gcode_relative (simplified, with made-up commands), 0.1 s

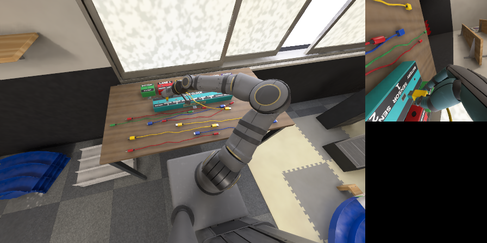R 520 125 94, 52 2 -85, 5 100 5, 3, tips 13 29 105, 13 52 106, 5 38 53. Base. Camera 7 144 626, 52 -11 -85, -21 -98 0

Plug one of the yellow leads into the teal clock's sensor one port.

G91 G1 X1.1 Y-0.5 Z-0.8 A0.0 B0.0 C0.0 S0.0
M100 (thumb) 0.0 -1.0 1.0
M100 (index) 0.0 2.0 1.0
